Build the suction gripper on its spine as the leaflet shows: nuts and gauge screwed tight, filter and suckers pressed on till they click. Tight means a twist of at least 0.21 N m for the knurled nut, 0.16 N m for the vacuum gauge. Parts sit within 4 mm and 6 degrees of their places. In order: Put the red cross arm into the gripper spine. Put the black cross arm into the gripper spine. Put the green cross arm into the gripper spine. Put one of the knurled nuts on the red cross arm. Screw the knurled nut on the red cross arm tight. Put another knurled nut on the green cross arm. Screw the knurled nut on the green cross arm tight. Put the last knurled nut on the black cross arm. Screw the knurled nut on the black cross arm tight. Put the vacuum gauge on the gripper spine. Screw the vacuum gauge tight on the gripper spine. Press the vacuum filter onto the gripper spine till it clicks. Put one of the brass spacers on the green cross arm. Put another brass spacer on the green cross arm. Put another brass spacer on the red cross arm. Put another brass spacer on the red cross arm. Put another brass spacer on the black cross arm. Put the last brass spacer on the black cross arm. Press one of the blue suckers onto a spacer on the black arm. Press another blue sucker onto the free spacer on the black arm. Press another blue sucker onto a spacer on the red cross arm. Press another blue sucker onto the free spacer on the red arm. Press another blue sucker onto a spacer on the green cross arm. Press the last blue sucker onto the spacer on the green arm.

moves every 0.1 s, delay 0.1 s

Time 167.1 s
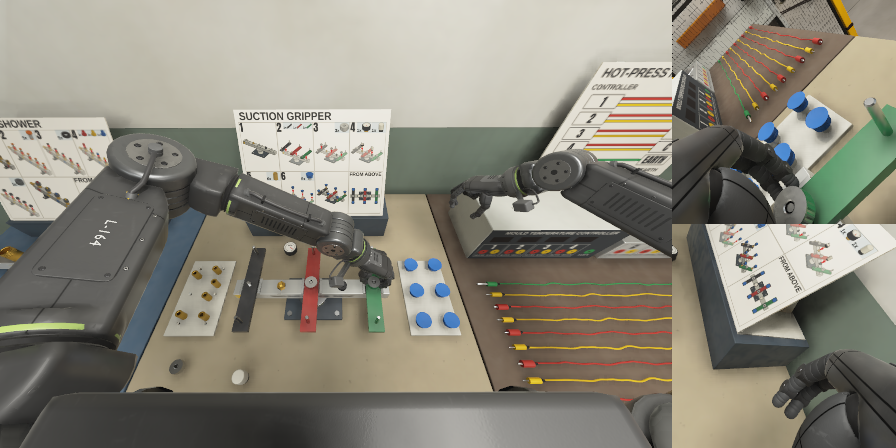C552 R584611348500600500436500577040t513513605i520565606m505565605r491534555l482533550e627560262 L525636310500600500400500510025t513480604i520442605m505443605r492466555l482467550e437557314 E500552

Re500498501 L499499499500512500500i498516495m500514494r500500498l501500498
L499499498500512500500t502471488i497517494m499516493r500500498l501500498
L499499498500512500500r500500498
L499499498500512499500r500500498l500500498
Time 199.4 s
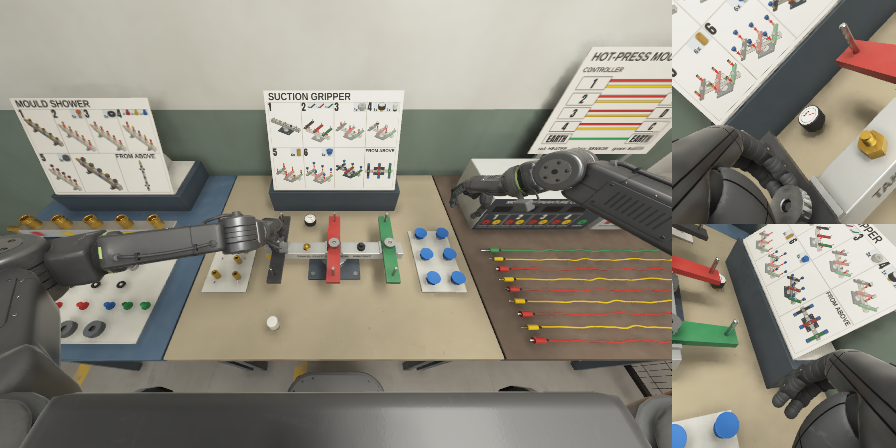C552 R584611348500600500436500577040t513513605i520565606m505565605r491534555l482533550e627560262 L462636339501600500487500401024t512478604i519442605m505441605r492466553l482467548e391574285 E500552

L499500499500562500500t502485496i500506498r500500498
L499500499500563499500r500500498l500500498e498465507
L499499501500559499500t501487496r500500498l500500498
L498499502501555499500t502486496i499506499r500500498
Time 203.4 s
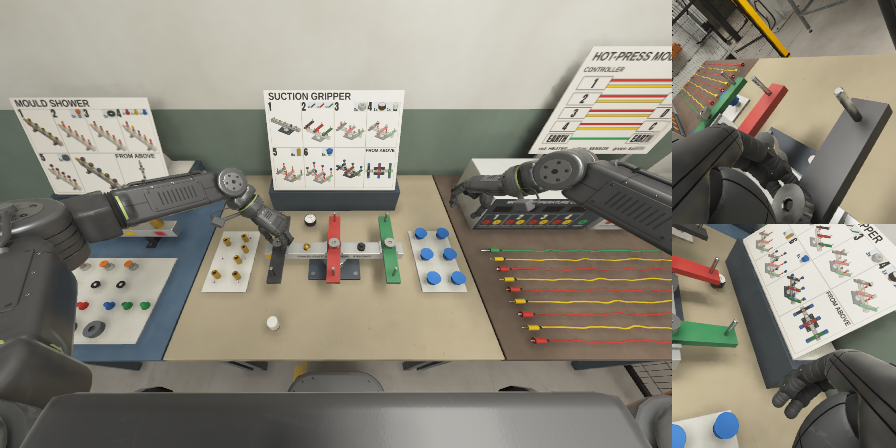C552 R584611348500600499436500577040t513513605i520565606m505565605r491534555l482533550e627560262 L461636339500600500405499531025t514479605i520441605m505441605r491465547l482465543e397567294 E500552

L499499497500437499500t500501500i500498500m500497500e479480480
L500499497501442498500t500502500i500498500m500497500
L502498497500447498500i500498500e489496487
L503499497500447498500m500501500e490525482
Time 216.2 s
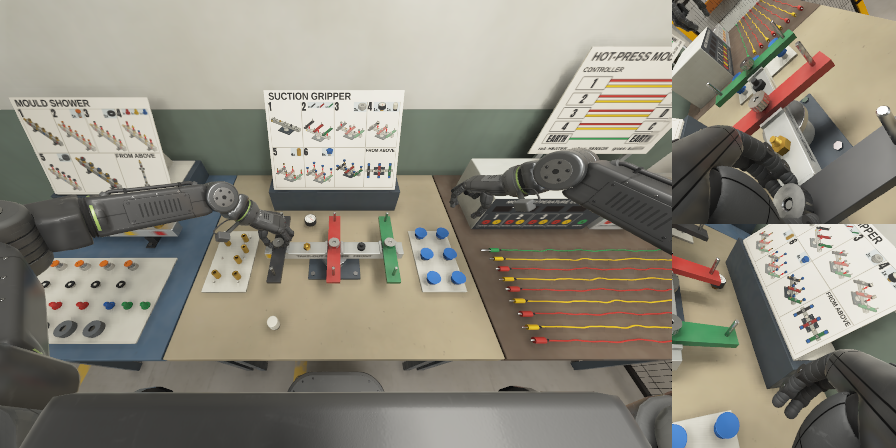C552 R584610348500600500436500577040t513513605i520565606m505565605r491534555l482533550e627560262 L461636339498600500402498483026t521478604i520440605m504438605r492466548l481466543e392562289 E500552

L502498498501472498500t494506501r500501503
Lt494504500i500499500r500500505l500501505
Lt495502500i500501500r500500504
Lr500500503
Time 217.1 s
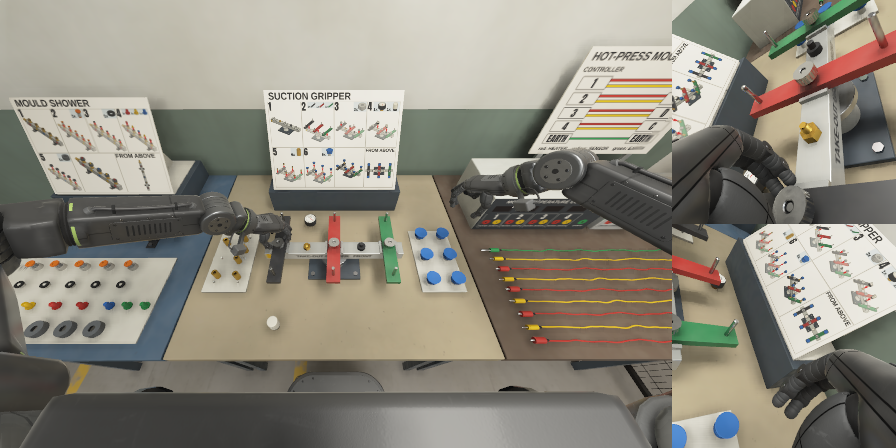C552 R584610348500600500436500577040t513513605i520565606m505565605r491534555l482533550e627560262 L462636339500600500416500445032t513483604i520438605m505439605r492466555l482467550e389558287 E500552

L500499499500503499500t500496500i500504500m500505500
L500500499500504500500t500499500i500504500m500501500
L500500499500506500500t500501500i500504500
L500500498500508500500t500495499i500502500m500504499
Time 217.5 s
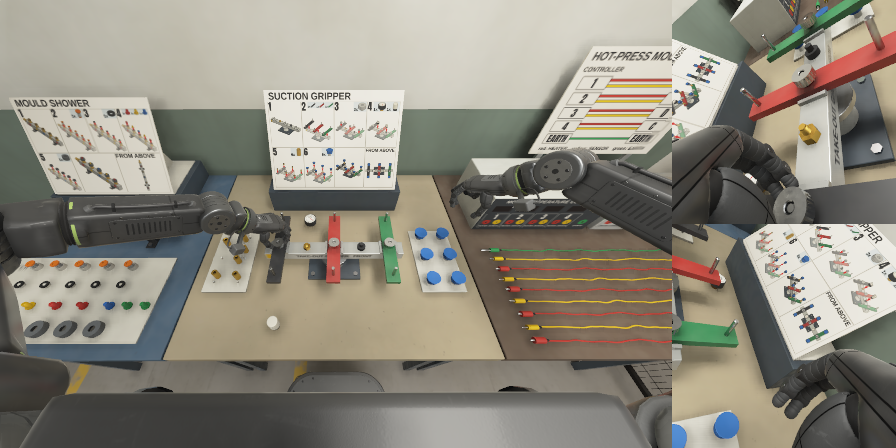C552 R584610348500600500436500577040t513513605i520565606m505565605r491534555l482533550e627560262 L462636339500600500415500448026t513480605i520442605m505442606r492466555l482467550e389558287 E500552

L499500498500510500500t501481495i499507498m500510496r500500498l501499498
L499500499500511500500t502475492i499509497m499513495
L499499499500512500500t501477493i499510497r500500497
L500499499500512500500m499513495l500500498
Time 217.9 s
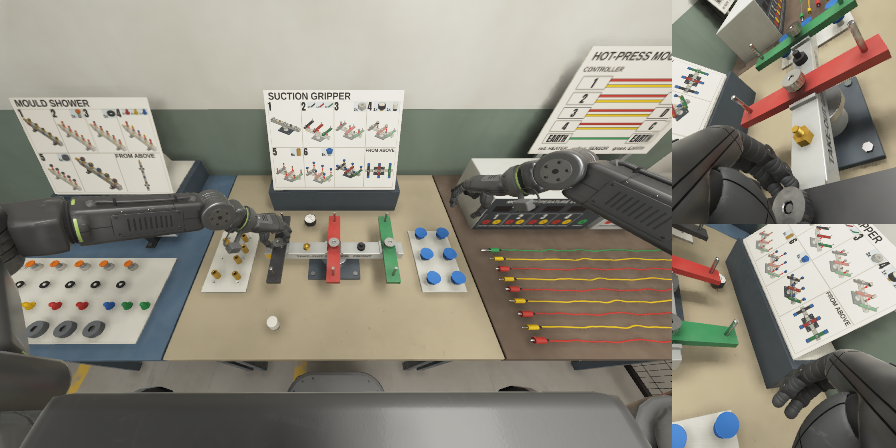C552 R584610348500600500436500577040t513513605i520565606m505565605r491534555l482533550e627560262 L462636339500600500410500457023t514479604i520444605m505443605r492466554l482467548e390558287 E500552

L500499499500512500500i499511497r500500498
L500499499500512500500t499476491r500500498l500500498
L500499499500512500500t499473490i498513496m501514495r500500498l500500498
L500500498500513500500t498470488i498515495m501515494r500500498
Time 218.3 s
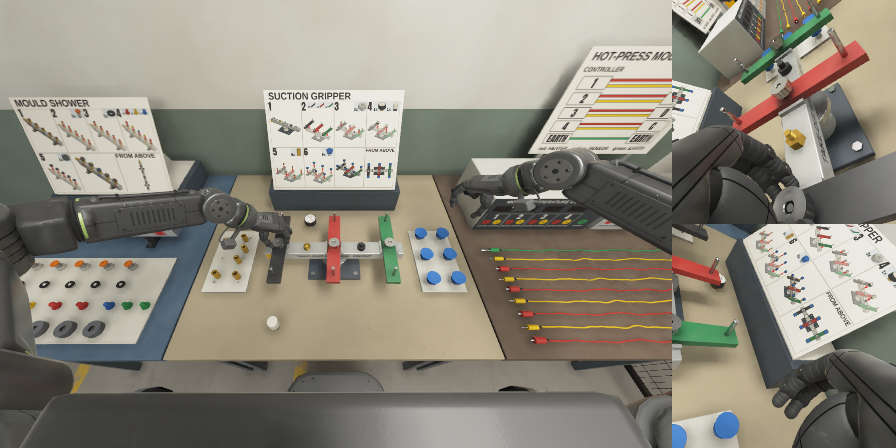C552 R584610348500600500436500577040t513513605i520565606m505565605r491534555l482533550e627560262 L462636339500600500405500469022t516478604i520444605m504444605r492466551l482467546e390560288 E500552

L500499498500512500500t498470487m500516493r500500498l500499498
L500499498500510500500t497469487r500499498
L500499498500508500500t496470487m500515493l500499498
L500499499500506500500
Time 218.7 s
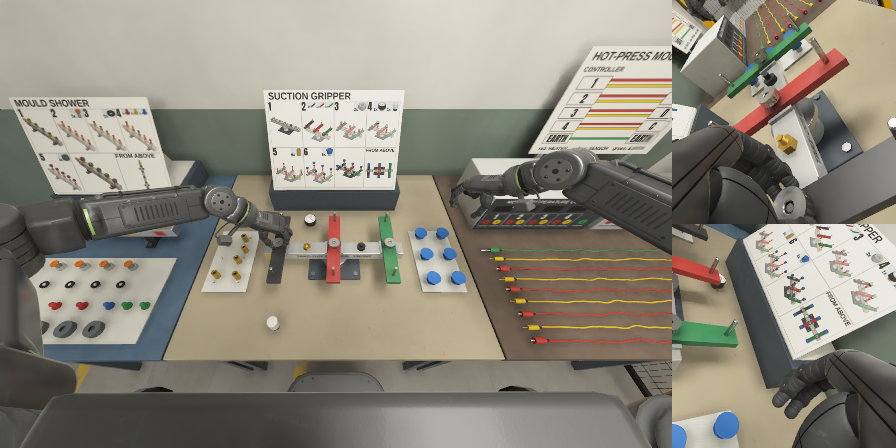C552 R584610348500600500436500577040t513513605i520565606m505565605r491534555l482533550e627560262 L462636339500600500402500482021t517477604i520444605m504445605r492466549l482466544e391562288 E500552

L500499499500505500500
L500499499500504500500t494470487r499499499
L499499499501504500500
L499499499500504500500
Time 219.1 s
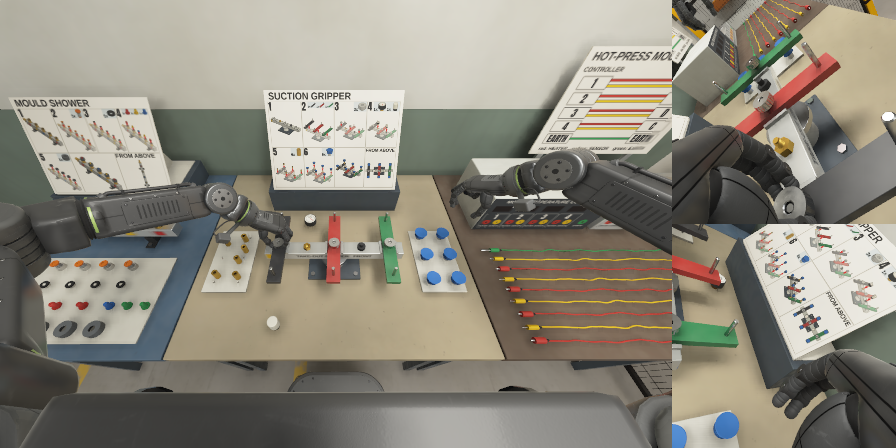C552 R584610348500600500436500577040t513513605i520565606m505565605r491534555l482533550e627560262 L462636339500600500401500488021t518478604i520444605m505445605r492465548l482465543e392563289 E500552

L500500499500505500500
L500500499500505500500t493470487
L500499499500505500500
L500499499500500500500t492470487
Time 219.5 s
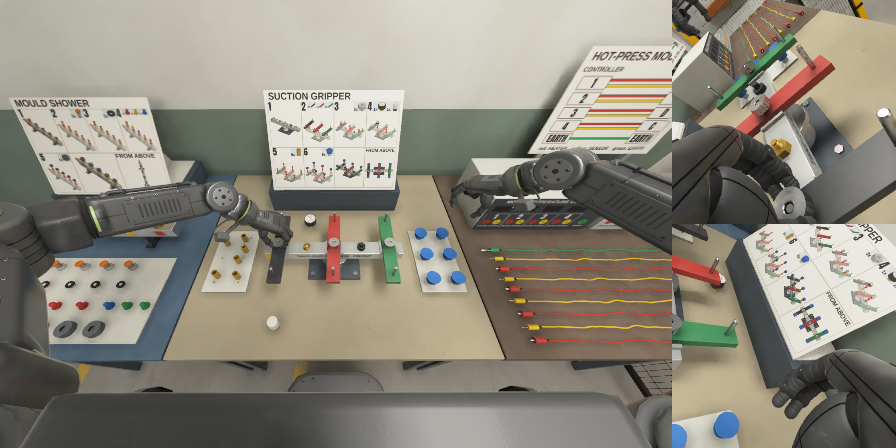C552 R584610348500600500436500577040t513513605i520565606m505565605r491534555l482533550e627560262 L462636339500600500400500493021t518478604i520444605m505445605r491465547l482465543e392563289 E500552

L500500499500498500500
hold
Lt491470486
hold
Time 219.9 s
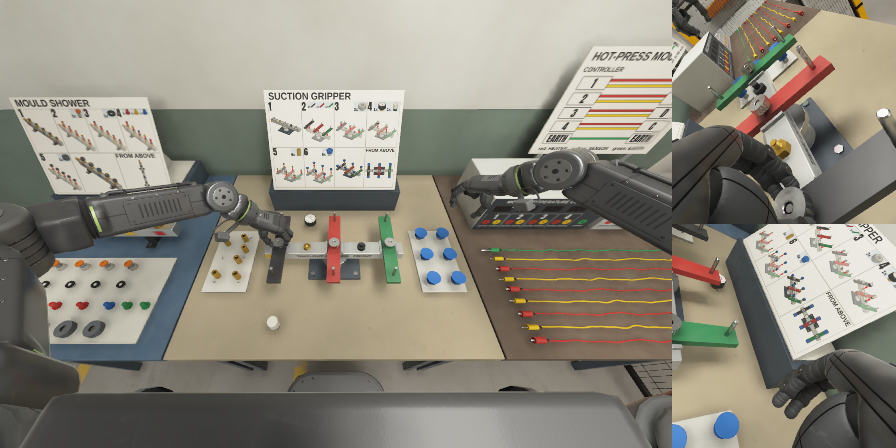C552 R584610348500600500436500577040t513513605i520565606m505565605r491534555l482533550e627560262 L462636339500600500400500492021t517478604i520444605m505444605r491465547l482465543e392563289 E500552

L500499499500501500500
L500499500500504500500
L500498500500507500500
L500498500500509500500t491470486
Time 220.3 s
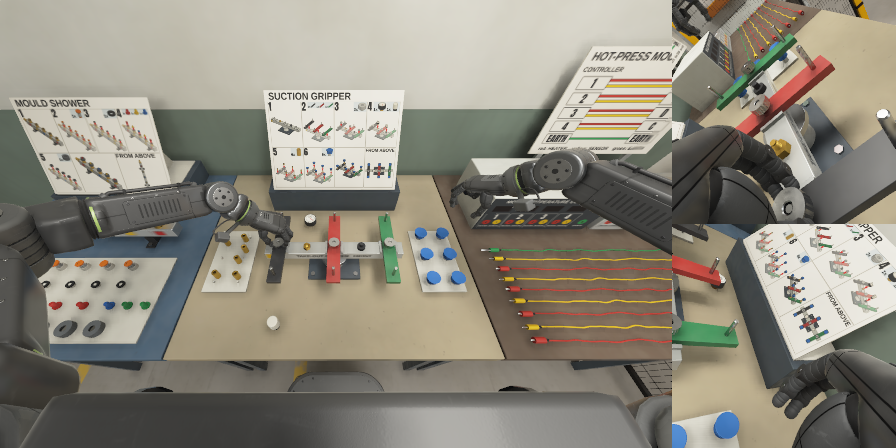C552 R584610348500600500436500577040t513513605i520565606m505565605r491534555l482533550e627560262 L462636339500600500400500492021t516478604i520445605m505444605r491465547l482465543e392563290 E500552

L500499500500510500500
L500499500500508500500
hold
hold
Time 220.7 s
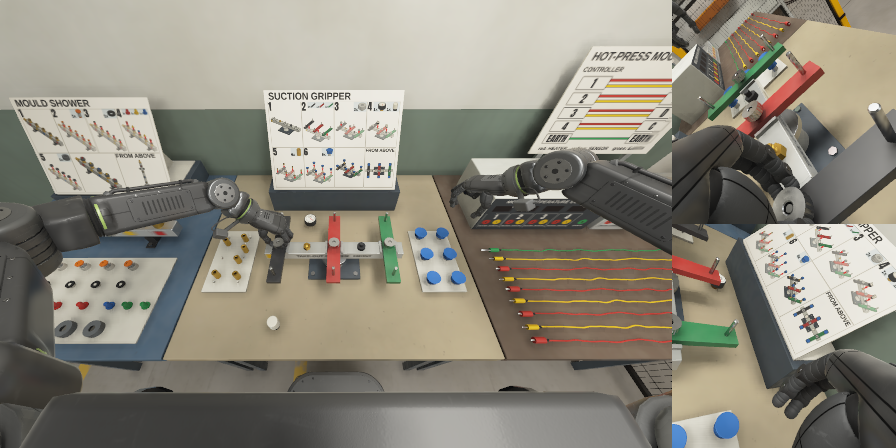C552 R584610348500600500436500577040t513513605i520565606m505565605r491534555l482533550e627560262 L462636339500600499400500502021t516478604i520444605m505444605r491465547l482465543e393564291 E500552

Lt490470486
L500500499500500500500
hold
hold
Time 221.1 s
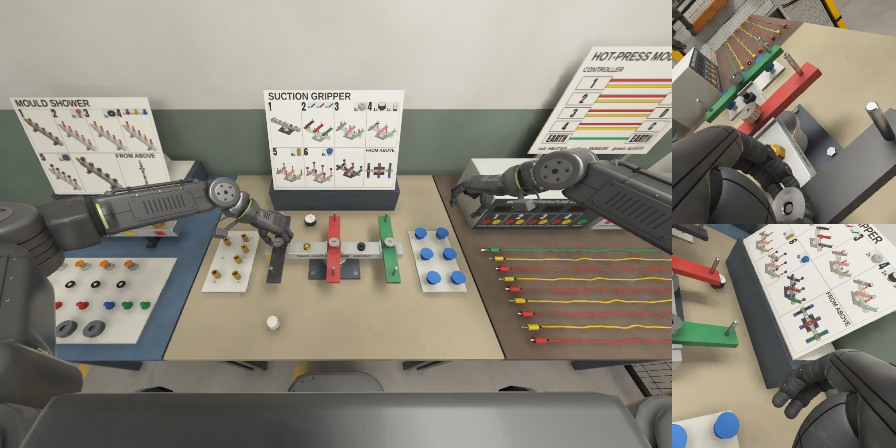C552 R584610348500600500436500577040t513513605i520565606m505565605r491534555l482533550e627560262 L462636339500600499400500502021t515478604i520445605m505444605r491465547l482465543e393565291 E500552

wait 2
L500499500t496473490i499511496m500513495
L500498500t495489497i500505499m500506498
Lt500501500i500499500m500499500
Lt499501500
Lt498501500i499498500m500498500
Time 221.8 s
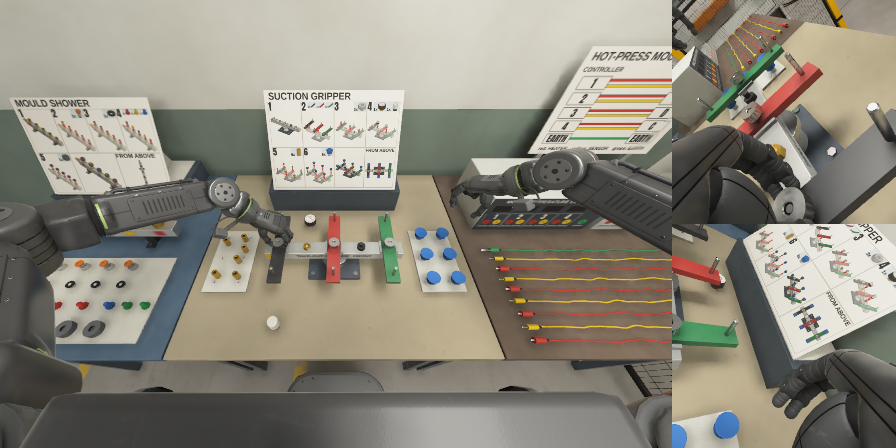C552 R584610348500600500436500577040t513513605i520565606m505565605r492534555l482533550e627560262 L462636339500600499400500502023t516479604i520444605m505443606r491465547l482465543e393564291 E500552

Lt498501500i499498500m500498500
Lt498504500i500496500m500495500
Lt498506500i500494500m500495500r500502502l501502502
Lt498504500i500496500r500501505l500502504
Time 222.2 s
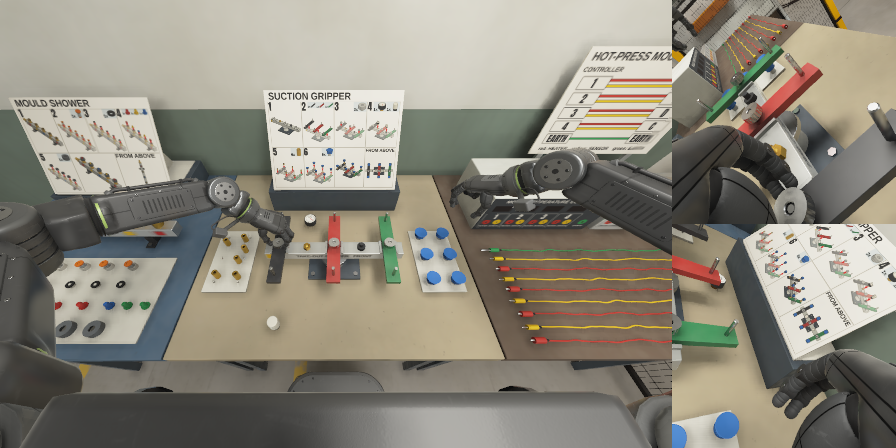C552 R584610348500600500436500577040t513513605i520565606m505565605r491534555l482533550e627560262 L462635339500600499400500503031t515483604i520440605m505439606r491465547l482465543e393564291 E500552

Lr500501504
Lt499500500r500500503
Lt499499500r500500502l501500501
L499496499t499504500i500494500m500495500l501500501
L499489499t499508500i500491500m500492500r500500502l501500501
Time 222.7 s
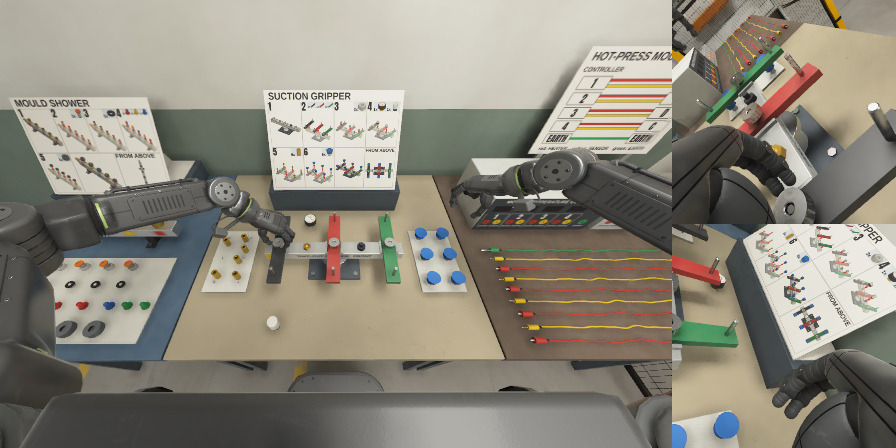C552 R584610348500600500436500577040t513513605i520565606m505565605r491534555l482533550e627560262 L462635339500600499400500503037t513486605i520437605m505436606r491466553l482467547e393564291 E500552

L501480502500498500500l500500501
L503471507500495500500r500500502l500500501
L508468519500491500500l500500502
L514470532500487500500
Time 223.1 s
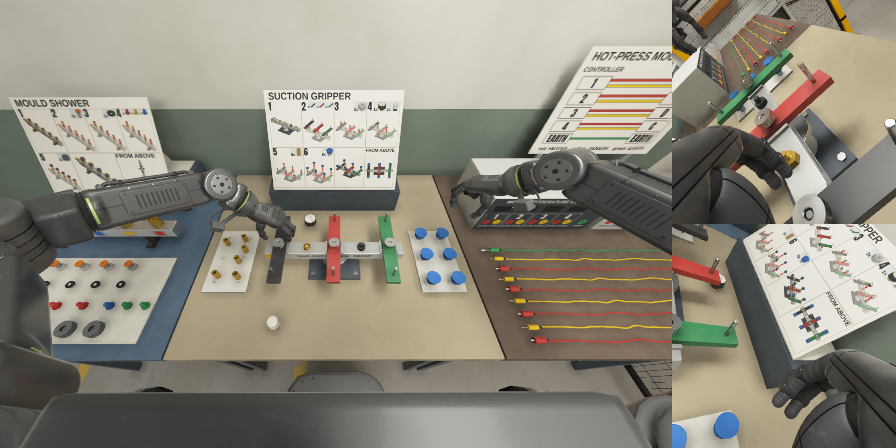C552 R584610348500600500436500577040t513513605i520565606m505565605r491534555l482533550e627560262 L462629340500600499400500500052t512493605i520428605m505429606r492466555l482467548e393562290 E500552

L519477545500484500500e524490524
L522485553501482500500e531492528
L524492557501481500500e537495530
L525500558501480500500e543502531
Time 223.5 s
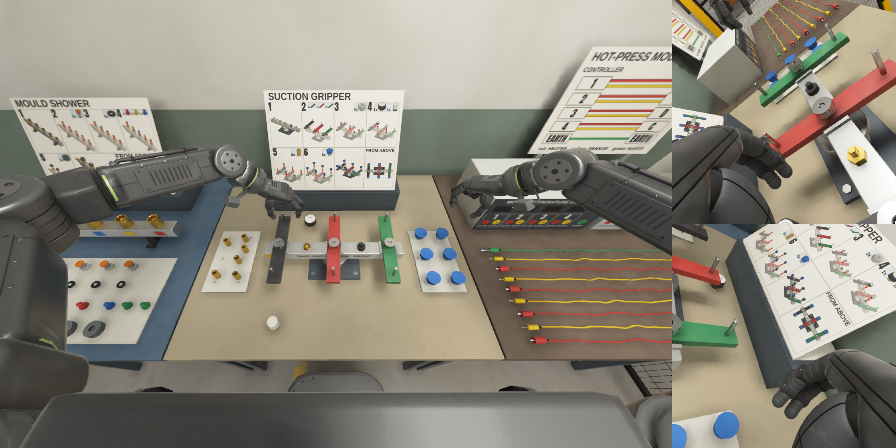C552 R584611348500600500436500577040t513513605i520565606m505565605r491534555l482533550e627560262 L468622355500600499402500482053t512494605i520428605m505429606r491466555l482467550e399559297 E500552

L523511555501479500500e545509529
L521523550502479500500e545515525
L517537540502480500500e541520518
L512548527502481500500
